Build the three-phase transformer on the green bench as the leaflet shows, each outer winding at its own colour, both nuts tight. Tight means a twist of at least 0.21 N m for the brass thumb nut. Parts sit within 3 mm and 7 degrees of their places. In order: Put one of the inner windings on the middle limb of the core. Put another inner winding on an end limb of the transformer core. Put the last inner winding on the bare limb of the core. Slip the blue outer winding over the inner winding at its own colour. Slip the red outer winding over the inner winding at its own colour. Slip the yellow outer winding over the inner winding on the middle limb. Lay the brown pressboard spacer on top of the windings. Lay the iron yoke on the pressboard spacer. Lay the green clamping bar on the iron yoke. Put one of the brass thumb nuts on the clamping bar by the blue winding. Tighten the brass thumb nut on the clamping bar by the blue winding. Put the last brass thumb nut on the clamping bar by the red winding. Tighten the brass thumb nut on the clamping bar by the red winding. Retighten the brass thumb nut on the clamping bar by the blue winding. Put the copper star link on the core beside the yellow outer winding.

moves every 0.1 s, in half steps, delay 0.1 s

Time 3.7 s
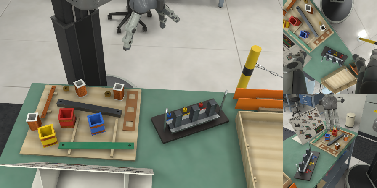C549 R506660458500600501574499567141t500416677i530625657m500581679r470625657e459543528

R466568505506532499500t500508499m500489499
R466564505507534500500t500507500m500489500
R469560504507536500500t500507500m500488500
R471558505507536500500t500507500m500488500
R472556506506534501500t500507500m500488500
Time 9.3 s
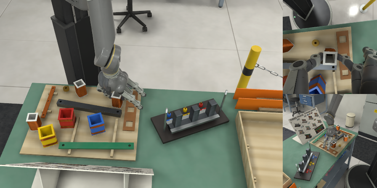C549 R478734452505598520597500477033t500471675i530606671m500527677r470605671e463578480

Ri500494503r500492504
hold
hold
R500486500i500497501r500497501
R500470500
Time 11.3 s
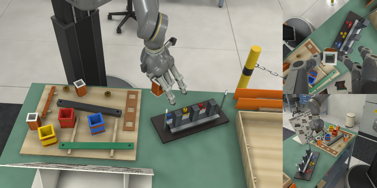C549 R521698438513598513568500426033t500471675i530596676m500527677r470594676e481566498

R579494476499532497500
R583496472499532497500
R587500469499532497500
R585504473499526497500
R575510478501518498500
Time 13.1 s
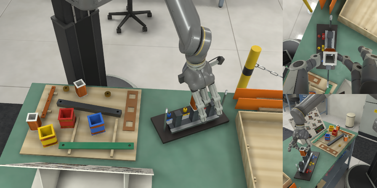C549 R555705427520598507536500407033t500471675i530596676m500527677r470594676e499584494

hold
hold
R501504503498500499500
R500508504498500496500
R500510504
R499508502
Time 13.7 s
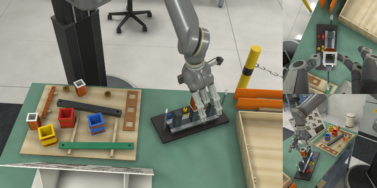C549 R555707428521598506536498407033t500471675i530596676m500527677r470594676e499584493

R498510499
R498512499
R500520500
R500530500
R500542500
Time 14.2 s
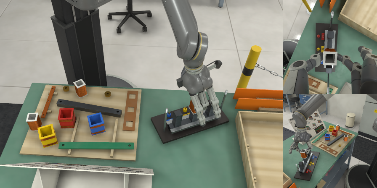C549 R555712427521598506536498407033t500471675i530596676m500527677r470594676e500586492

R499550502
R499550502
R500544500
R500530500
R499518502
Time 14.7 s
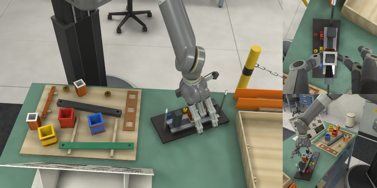C549 R555725427521598507536499407033t500471675i530596676m500527677r470594676e501594489

R499506502
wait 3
R500500500t500521493i500499500m500466486
Rt500507498m500488497
Rt500499500i500501500m500501500
Rt500498500i500501500m500502500
Rt500497500m500503500
R500498500t500496500m500503500
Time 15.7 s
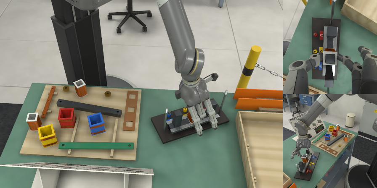C549 R555726428521598506536498407039t500468675i530596676m500530677r470594676e502595488

R500484500t500490500i500514492m500509500r500514493
R497466501t500492501i500517490r500517491
R488438504i500516490m500506501r500517490
R476418509i500515490r500516489
R450420516i500511492r500513490
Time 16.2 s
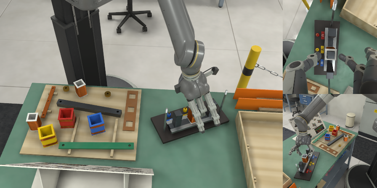C549 R554716428522597506536498407056t500460676i530613666m500539678r470611667e500589490

R426436525503498499500t500499500i500509493r500510492
R408462530504496498500r500506495
R397488533504494498500i500505496e445452509
R395504534506494499500i500503497
R397512533506494499500
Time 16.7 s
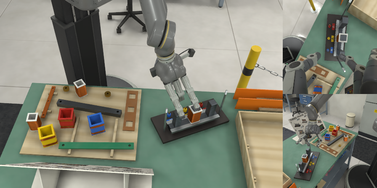C549 R531705436523597508539498408057t500459676i530624658m500539678r470624657e486571496

R397518533505492496500
R395518534505492496500
R396516535504494498500
R398516536504494498500
R399518534505492496500
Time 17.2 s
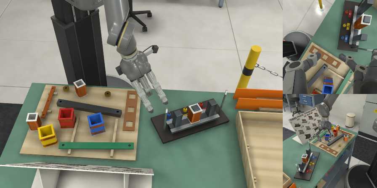C549 R499710446526596512545499411057t500459676i530625657m500539678r470625657e466564494

R397518533505492496500
R396518535504494498500
R396518535504494498500
R397518533505494496500
R397518533503494495500
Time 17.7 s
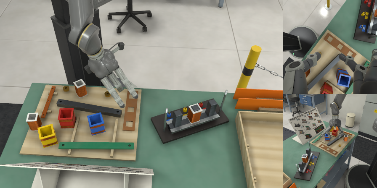C549 R471715456529594517551500414057t500459676i530625657m500539678r470625657e449563491

R397518533502494497500
R398518536503494499500
R405520533503496499500
R414520529503496499500
R430520522501498498500
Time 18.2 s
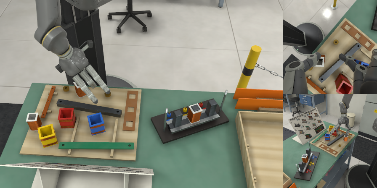C549 R444720465531593520555500417057t500459676i530625657m500539678r470625657e432566490

R449520518
R470518510
R488516504
R497510501
hold
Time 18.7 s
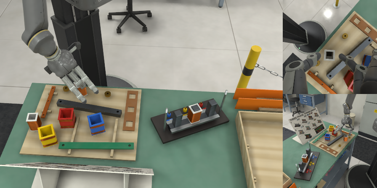C549 R436725467532593520555499417057t500459676i530625657m500539678r470625657e427569488

hold
R500512500
R502526501
R503536499
R503538499t500504500m500495500e500530474
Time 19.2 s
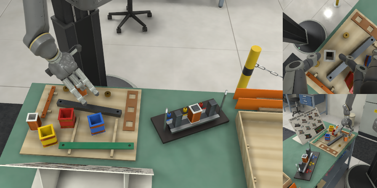C549 R436728467531593521555500417057t500459676i530625657m500539678r470625657e426571486

R502532501t500512500m500488500e502524478
R502520501t500512500m500488500e497516489
R500508500t500512500m500488500e498506496
Rt500506498i500498502m500490497r500498502e500500500
Rt500516494i500493506m500474489r500493506
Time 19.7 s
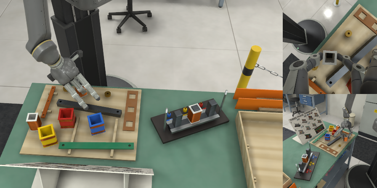C549 R437734467531593521555500417036t500469676i530625657m500528679r470625657e425576482

R500500500502500501500t500526489i500493506m500460480r500493506
Rt500528489i500492506m500459480r500492506
Rt500530488i500492506m500457479r500492506
Ri500492506m500457478r500492506
Ri500492505r500492505
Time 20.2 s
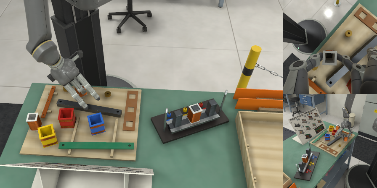C549 R437735467531593521555500417033t500470675i530613666m500527677r470613667e426576481

Ri500492505r500492505
Ri500492505r500492505
Ri500492505r500492505
Ri500492504r500492504
hold
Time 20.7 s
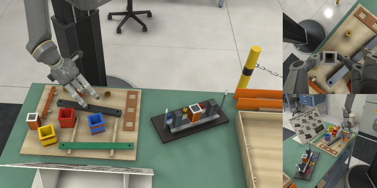C549 R437735467531593521555500417033t500470675i530601674m500527677r470600674e426576481

Ri500496502
Ri500496502r500496501
hold
R501490498
R501478498
R512464496
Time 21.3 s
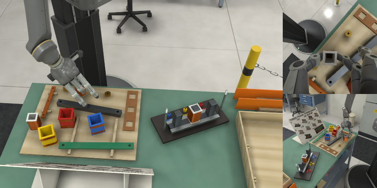C549 R437732467531593521555500417033t500470675i530595676m500527677r470594676e427575483

R532448487
R555442475500502500500
R576446465500504500500
R585450461500504500500
R587452458500504500500
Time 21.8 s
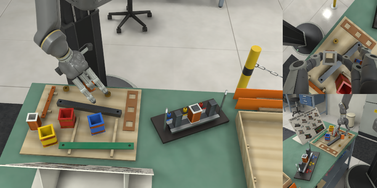C549 R450720461531593520554500416033t500470675i530595677m500527677r470594676e436567488

R589456459500506500500
R589458459501506498500
R589458459501506498500
R590458457498508499500
R590458457498508499500
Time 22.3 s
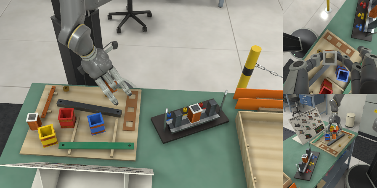C549 R478707448532593518548501412033t500470675i530595677m500527677r470594676e452562493

R589456459498508499500
R589458459500508500500
R589458459501506498500
R589458459499506497500
R589458459498508499500
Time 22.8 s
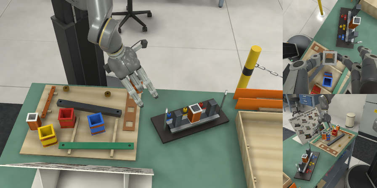C549 R500697437533593517542501409033t500470675i530595677m500527677r470594676e461562494

R589460459498506499500
R593464456498506499500
R591476455500506500500
R592494458499504497500
R581524463499504497500
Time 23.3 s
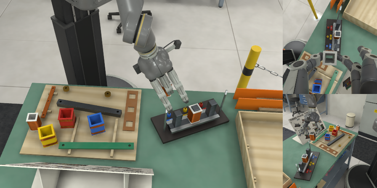C549 R526688425534593514537501407033t500470675i530595677m500527677r470594676e473567493

R559552473
R534564483
R514560492
R501546498
R496530500
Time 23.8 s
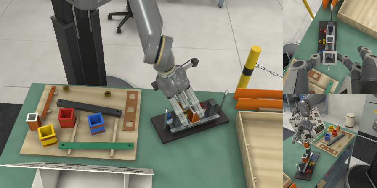C549 R538702420535593514536501407033t500470675i530595677m500527677r470594676e481580484

R497514501
hold
R500500500
hold
hold
hold
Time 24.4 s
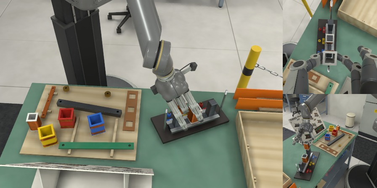C549 R538706420535593514536500407033t500470675i530595677m500527677r470594676e481582483

R501504503497500501500
R501510503496500502500
R501512503
R499510502
R497510501
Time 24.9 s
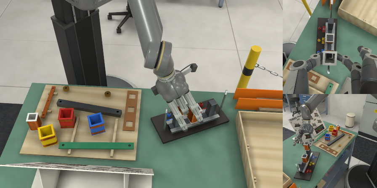C549 R538708420534593512536499407033t500470675i530595677m500527677r470594676e482583483

R498512499
R500520500
R500530500
R500542500
R500550500
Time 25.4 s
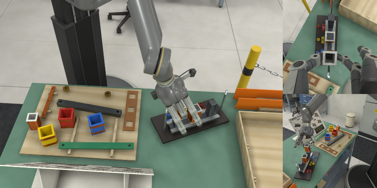C549 R538715420534593512536499407033t500470675i530595677m500527677r470594676e482586481

R500550500
R500544500
R499530502
R499518502
R500506500
